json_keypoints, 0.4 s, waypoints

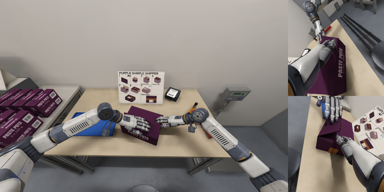R 441 -172 89, -17 12 -98, 52 85 2, 31, tips 56 104 75, 26 144 97, 5 156 98, -18 148 93, -39 121 88. L 415 72 128, 0 -6 -100, -4 100 -6, 30, tips 55 -104 74, 27 -143 97, 4 -154 102, -16 -145 97, -41 -124 84. Base. Head 0 43. Camera 131 1 689, 73 0 -68, 0 -100 0
{"right": {"points": [461.0, -186.2, 206.9, 427.6, -193.2, 89.0, 454.3, -149.9, 89.9], "thumb": [55.6, 103.8, 74.7], "index": [26.5, 143.7, 96.7], "middle": [4.8, 155.7, 97.7], "ring": [-17.7, 148.1, 93.4], "little": [-39.3, 120.8, 88.0]}, "left": {"points": [414.8, 79.3, 247.6, 414.2, 96.6, 126.3, 416.4, 46.9, 129.4], "thumb": [55.2, -103.5, 74.3], "index": [27.1, -142.9, 97.0], "middle": [4.4, -153.7, 102.0], "ring": [-16.3, -145.3, 96.6], "little": [-40.5, -123.7, 84.5]}, "base": [0.0, 0.0, 0.000], "head": [0.000, 0.749]}

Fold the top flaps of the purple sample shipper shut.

{"right": {"points": [463.0, -186.2, 200.6, 427.8, -194.1, 83.7, 452.9, -153.4, 83.2], "thumb": [54.8, 104.3, 74.3], "index": [27.0, 142.9, 97.6], "middle": [3.8, 149.5, 104.7], "ring": [-17.6, 138.3, 104.3], "little": [-40.3, 122.9, 84.9]}, "left": {"points": [428.5, 86.6, 209.4, 423.9, 104.3, 88.2, 434.2, 54.9, 91.1], "thumb": [56.1, -103.5, 73.6], "index": [26.9, -142.9, 97.4], "middle": [4.4, -155.2, 99.7], "ring": [-17.3, -144.9, 97.1], "little": [-44.6, -122.0, 85.6]}, "base": [0.0, 0.1, 0.000], "head": [0.002, 0.749]}
